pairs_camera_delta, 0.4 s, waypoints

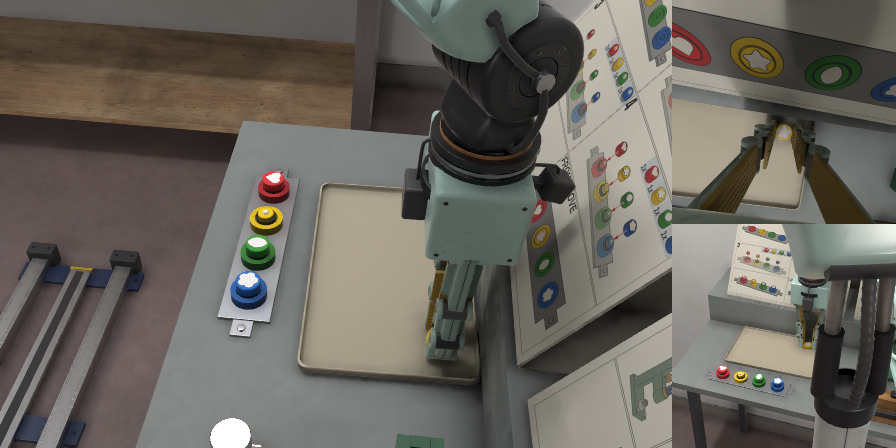R 115 112 757, -3 72 69, -7 69 -72, 28. Camera 635, 3 -72 -70

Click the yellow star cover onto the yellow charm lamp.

position x=-3 y=-19 z=-14 rotation rx=+0.0 ry=+0.1 rz=-0.1 grip=-26
